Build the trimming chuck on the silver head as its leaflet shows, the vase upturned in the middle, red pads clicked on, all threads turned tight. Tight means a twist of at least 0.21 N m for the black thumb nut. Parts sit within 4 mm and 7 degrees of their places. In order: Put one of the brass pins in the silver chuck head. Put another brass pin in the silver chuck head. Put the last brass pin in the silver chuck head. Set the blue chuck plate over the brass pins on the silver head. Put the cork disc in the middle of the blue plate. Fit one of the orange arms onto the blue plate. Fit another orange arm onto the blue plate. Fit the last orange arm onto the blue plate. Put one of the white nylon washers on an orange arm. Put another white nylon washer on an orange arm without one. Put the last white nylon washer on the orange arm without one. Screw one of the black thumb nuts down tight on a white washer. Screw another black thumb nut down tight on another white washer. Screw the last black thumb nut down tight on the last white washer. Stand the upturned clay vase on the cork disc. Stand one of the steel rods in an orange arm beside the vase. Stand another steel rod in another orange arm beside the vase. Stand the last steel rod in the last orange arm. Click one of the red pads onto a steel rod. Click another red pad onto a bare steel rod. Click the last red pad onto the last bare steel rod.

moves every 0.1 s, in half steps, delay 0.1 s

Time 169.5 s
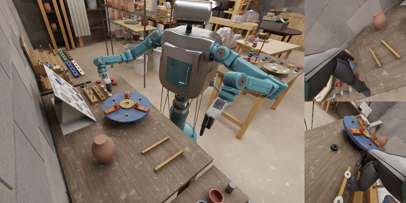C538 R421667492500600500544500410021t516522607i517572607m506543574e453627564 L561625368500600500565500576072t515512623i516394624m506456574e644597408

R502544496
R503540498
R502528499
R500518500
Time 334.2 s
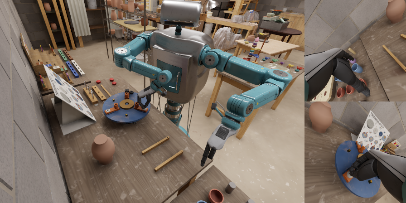C538 R489648428500600499400500504000t515542623i524555625m507554625e456588465 L558634339500600500565500576072t515512623i516394624m506456574e635584397

R500492500500452500500t500480501i499514500m500515500e474496515
R498496501500430500500t500491500e459494525
R500500500500412500500t500497500e449462530
R500500500500402500500
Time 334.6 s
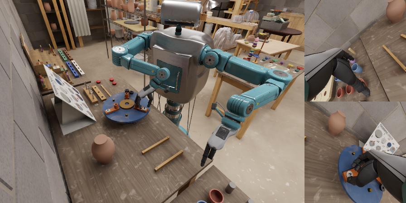C538 R489647428499600500407499464035t515521624i524571625m507571625e448584469 L558634339500600500565500576072t515512623i516394624m506456574e635584397

R500498500502398499500t500501500
R498500501502396499500
R498500501500408500500
R500500500500426500500e452482553
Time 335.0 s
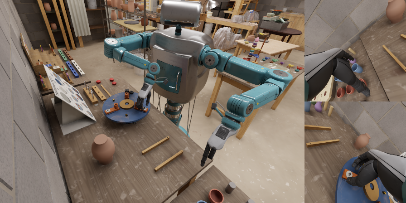C538 R489647428499600500455500410035t515522624i523572625m507571625e435578481 L558634339500600500565500576072t515512623i516394624m506456574e635583397

R499504498499444498500
R497512500500456497500
R496514501502470499500
hold
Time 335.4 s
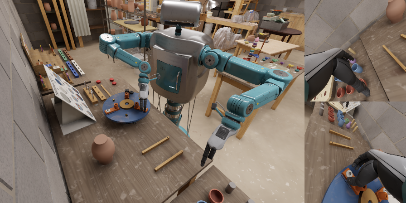C538 R489648428499600500493500400034t515522624i523572625m507571625e430576487 L558634339500600500565500576072t515512623i516394624m506456574e635583397

R499502498500498500500
hold
hold
hold
Rt500505500i500496500m500496500
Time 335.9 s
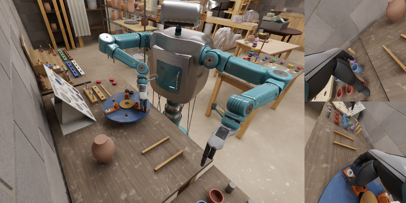C538 R488649428499600500496500400034t515522624i523572625m507571625e430577488 L558634339500600500565500576072t515512623i516394624m506456574e635583397

R503498500500500497500
Rt500505500m500496500
Rt500504500i500496500m500496500
Rt500504500m500496500
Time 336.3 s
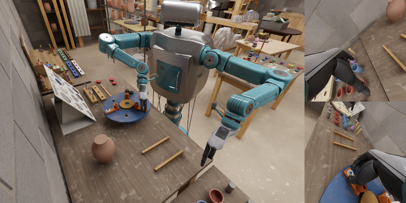C538 R489649428501600500496500400024t515528624i523567625m507566625e429577488 L558634339500600500565500576072t515512623i516394624m506456574e635583397

Rt500504500i500496500m500496500
Rt500504500i500496500m500496500
Rt500504500i500496500m500496500
Rt500504500i500496500m500496500
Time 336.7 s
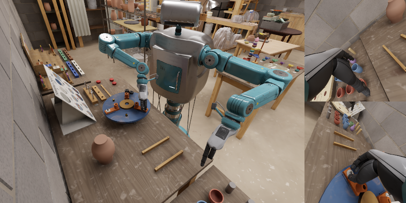C538 R489649428501600500496500400014t516532624i523562625m507561625e429577488 L558634339500600500565500576072t515512623i516394624m506456574e635583397

Rt499504500i500496500m500496500
Rt499504500i500496500m500496500
Rt500504500i500496500m500496500
R500500500500506500500t500505500i500496500m500495500
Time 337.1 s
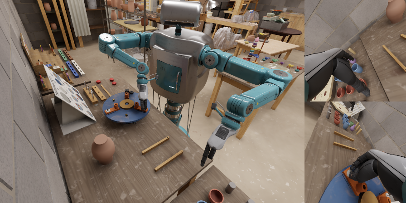C538 R489649428501600500496500400005t515537625i523557625m507556625e429577488 L558634339500600500565500576072t515512623i516394624m506456574e635583397

R500500500500520500500t500499500i500495500m500495500e510502487
R500502500500532500500t500499500i500495500m500495500
R500502500500536500500t500501499m500499500
R501502502500538500500t502515496i499496498m499496498
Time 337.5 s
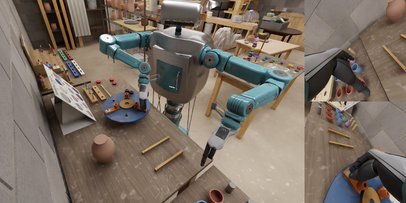C538 R489649428501600500477500403001t515536625i524553626m507551625e432578485 L558634339500600500565500576072t515512623i516394624m506456574e635584397

R501500502501538502500t503527489i498491495m499491494
R500500500501536502500t505535482i496486492m499487491e528506471
R500502497498536501500t505528486i496486493m499490493
R497504500500536500500t503522489i498491496m499491495
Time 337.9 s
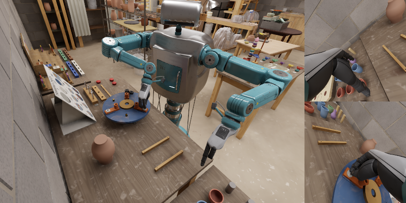C538 R490648428500600499452500412000t514547622i521550624m504549623e437580479 L558634339500600500565500576072t515512623i516394624m506456574e635584397

R496504501501538502500m501491495
R497504500501538502500t505523488i499489495m501490495
R499504498501536502500e523510477
R499506498500536500500t503524487m497489493
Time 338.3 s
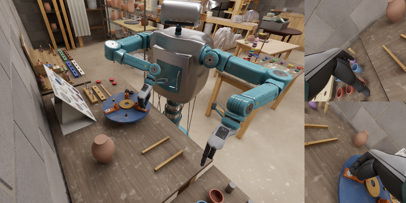C538 R489648428500600500430500428000t516547622i525551624m508549624e441583475 L558634339500600500565500576072t515512623i516394624m506456574e635584397

R500506497500538500500t503524486i496488494
R502506499500538500500t503525486
R500506497500536500500e528508481
R500504497500536500500e528500481
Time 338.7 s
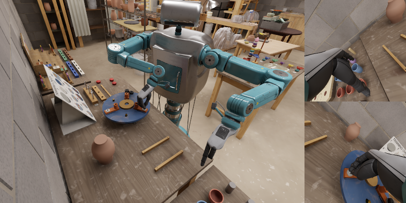C538 R489648428500600500414500450000t517548621i526550624m508549624e446585471 L558634339500600500565500576072t515512623i516394624m506456574e635584397

R500504497500536500500
R499506498500536500500e520532490
R499506498500538500500
R499506498500538500500
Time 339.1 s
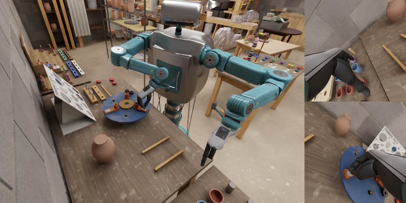C538 R490648428500600499403500475000t517548621i526550624m508549624e451590468 L558634339500600500565500576072t515512623i516394624m506456574e635584397

R499506498501536502500e523506487
R498504497501530502500e519490488
R498504497500516500500
hold
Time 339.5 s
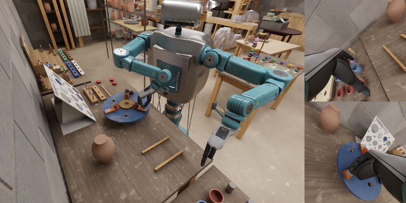C538 R490648428500600500400500495000t517548621i526550624m508549624e455589466 L558634339500600500565500576072t515512623i516394624m506456574e635584397

hold
R500500500
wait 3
R497504500500498500500t502522487i495490495
R496504498502494499500t501508495i496499498m498497497
